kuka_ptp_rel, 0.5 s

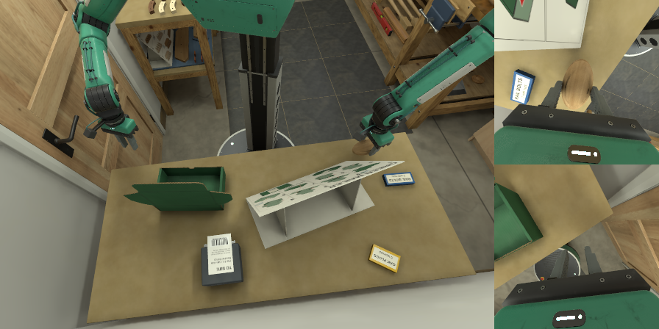R joints 3 53 -28 118 40 -82 39, 437 -342 138, 17 0 -98, 0 -100 0, 32. L joints 48 90 -117 121 36 -40 6, 184 492 73, -4 6 -100, -80 -60 0, 56. Torso joints 925. Base. Camera 760 250 876, -43 -18 -89, -28 96 -6

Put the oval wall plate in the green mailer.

R: PTP_REL {A1 -0.15, A2 0.09, A3 0.04, A4 0.20, A5 -0.08, A6 0.04, A7 0.13}
L: PTP_REL {A1 0.10, A2 -10.89, A3 5.74, A4 9.24, A5 -0.87, A6 -16.27, A7 25.04}
L: GRIP(46.3)
